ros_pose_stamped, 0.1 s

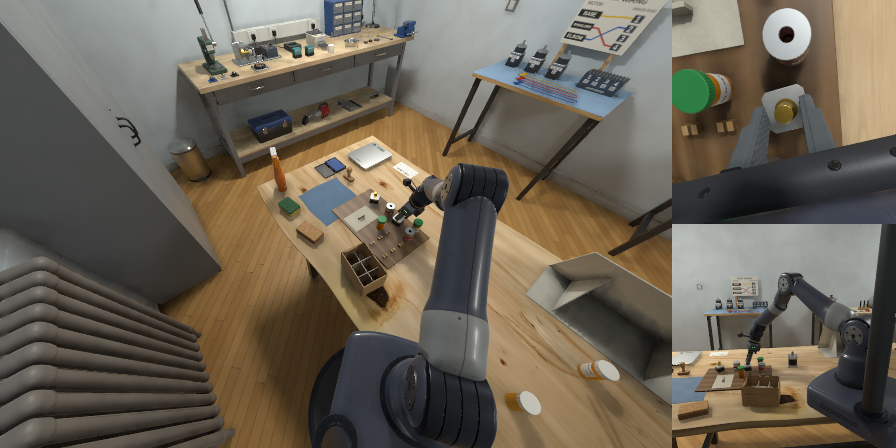R 681 82 68, 16 30 -94, 88 -47 0, 30. Base. Camera 14 175 810, 58 17 -79, 28 -96 0
pose: {position: {x: 0.6811, y: 0.0819, z: 0.0679}, orientation: {x: -0.846, y: -0.505, z: -0.148, w: 0.088}}
gripper: {position: 0.0303}
base: {forward: 0.0000, left: 0.0000, turn_left: 0.000}

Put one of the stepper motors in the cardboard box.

pose: {position: {x: 0.6810, y: 0.0811, z: 0.0680}, orientation: {x: -0.846, y: -0.506, z: -0.148, w: 0.088}}
gripper: {position: 0.0003}
base: {forward: 0.0001, left: -0.0001, turn_left: 0.001}
